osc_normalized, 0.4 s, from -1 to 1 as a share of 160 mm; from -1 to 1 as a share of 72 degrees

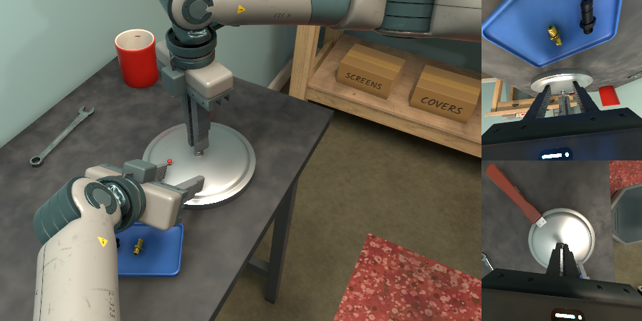R 709 -87 61, 0 0 -100, -93 37 0, 7. L 703 -16 41, 8 -80 -60, 99 11 0, 57. Camera 400 364 599, 31 -61 -73, -88 -47 2

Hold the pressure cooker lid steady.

[0.002, -0.002, -0.001, 0.000, -0.003, 0.225, 0.66, 0.000, 0.000, 0.000, 0.000, 0.000, 0.000, 0.12]
